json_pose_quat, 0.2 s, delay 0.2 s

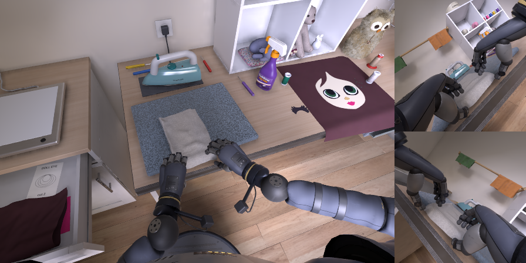R 415 -81 780, 47 39 -79, 61 51 61, 34, tips 15 23 124, 21 71 125, 4 71 125, -12 72 122, -27 74 109. L 383 26 781, 60 -9 -79, -78 11 -61, 33, tips 14 -23 124, 21 -71 126, 4 -71 126, -13 -71 122, -27 -74 109. Base. Head -4 55. Camera 122 -5 1362, 57 -4 -82, -7 -100 0
{"right": {"position": [0.415, -0.081, 0.780], "rotation": [0.136, 0.401, 0.857, 0.293], "gripper": 0.034, "thumb": [0.015, 0.023, 0.124], "index": [0.021, 0.071, 0.125], "middle": [0.004, 0.071, 0.125], "ring": [-0.012, 0.072, 0.122], "little": [-0.027, 0.074, 0.109]}, "left": {"position": [0.383, 0.026, 0.781], "rotation": [0.210, -0.621, 0.715, -0.245], "gripper": 0.033, "thumb": [0.014, -0.023, 0.124], "index": [0.021, -0.071, 0.126], "middle": [0.004, -0.071, 0.126], "ring": [-0.013, -0.071, 0.122], "little": [-0.027, -0.074, 0.109]}, "base": [0.000, 0.000, 0.000], "head": [-0.070, 0.960]}

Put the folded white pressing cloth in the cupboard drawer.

{"right": {"position": [0.415, -0.081, 0.770]}, "left": {"position": [0.383, 0.026, 0.771], "rotation": [0.210, -0.620, 0.715, -0.244], "thumb": [0.015, -0.023, 0.124], "index": [0.021, -0.071, 0.125], "little": [-0.028, -0.073, 0.109]}, "head": [-0.071, 0.960]}
